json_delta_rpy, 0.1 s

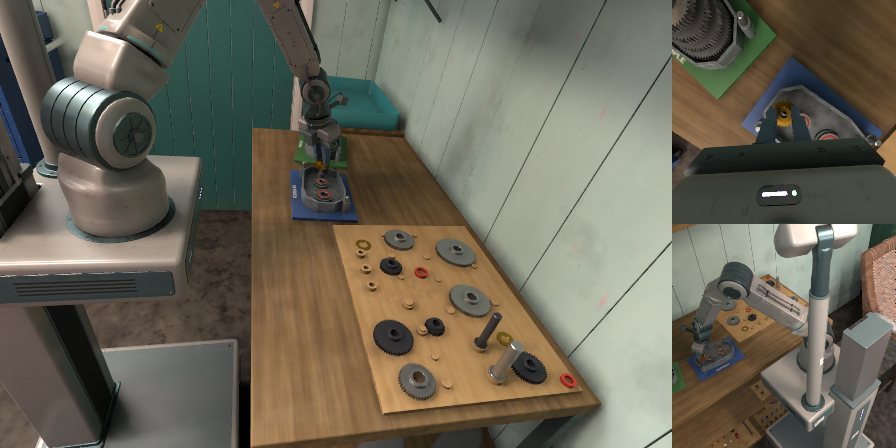R 477 346 866, 24 20 -95, 62 -78 -1, 20. Base. Camera 262 -574 1341, 24 77 -59, 97 -19 15

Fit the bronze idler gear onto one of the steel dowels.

{"arm": {"position": {"x": 0.3, "y": -0.1, "z": -1.5}, "grip": 0.00}}
